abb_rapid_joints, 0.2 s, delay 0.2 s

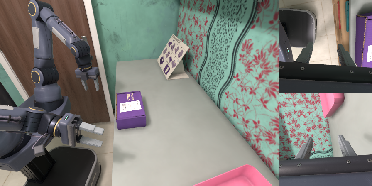R joints 29 25 43 130 25 -51 -139, 542 -185 1004, 96 0 -27, -27 0 -96, 60. L joints -12 8 5 118 -23 62 -60, 349 173 953, 1 1 -100, 100 0 1, 58. Torso joints 455. Base. Camera 737 -471 1402, -14 80 -58, 99 15 -4
T_ROB_R: MoveAbsJ [29.3,24.8,42.7,130.4,24.9,-51.4,-139.3], vmax, fine, tool0;
T_ROB_R: g_MoveTo 59.8;
T_ROB_L: MoveAbsJ [-12.5,8.0,4.7,118.2,-23.3,61.5,-60.3], vmax, fine, tool0;
T_ROB_L: g_MoveTo 57.6;
Set_torso [455.2];
Set_base [0.0,0.0,0.0];

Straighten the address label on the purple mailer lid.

T_ROB_L: MoveAbsJ [-12.4,8.5,4.7,117.8,-23.1,61.9,-60.4], vmax, fine, tool0;
